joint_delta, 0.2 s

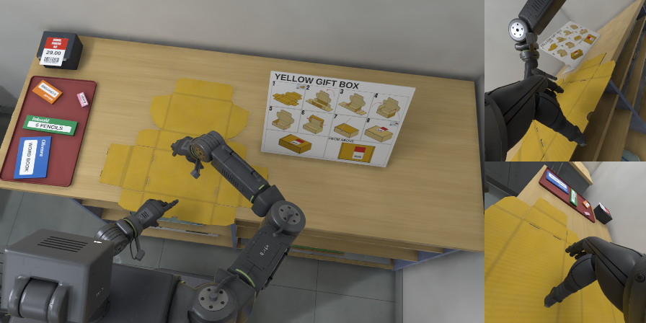R joints 54 28 -73 87 70 -54 -19, 510 -19 79, -3 -5 -100, 33 94 -5, 81, tips 13 -10 103, 18 89 104, 3 90 105, -11 90 102, -24 88 86. L joints -26 14 -30 127 2 -37 -3, 334 11 58, 33 -23 -91, -75 52 -41, 60, tips 13 11 103, 13 -88 104, 5 -36 63, -8 -34 56, -18 -33 51. Torso joints 841. Base. Camera 76 -266 1303, 35 6 -93, 18 -98 0

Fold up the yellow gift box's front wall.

R466476533460530519398500r500500500 L500500500499500501500501t500500500i500499500m500500500l500500501 B500500500
